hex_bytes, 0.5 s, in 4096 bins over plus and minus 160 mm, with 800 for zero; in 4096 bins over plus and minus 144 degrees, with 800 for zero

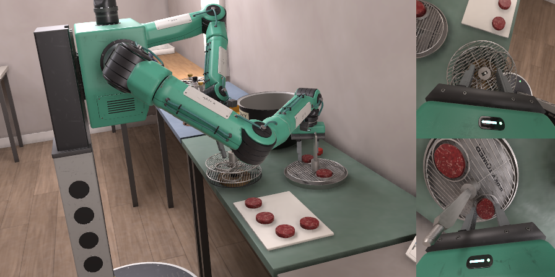R 296 627 1464, 0 100 0, -99 0 13, 42. L 36 574 1425, 22 82 -53, -93 0 -38, 50. Base. Camera 677, -3 34 94, 100 8 0

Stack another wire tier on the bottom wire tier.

80080380F7FE7FF7FF79B7F27FF8157FE800802D76800800800
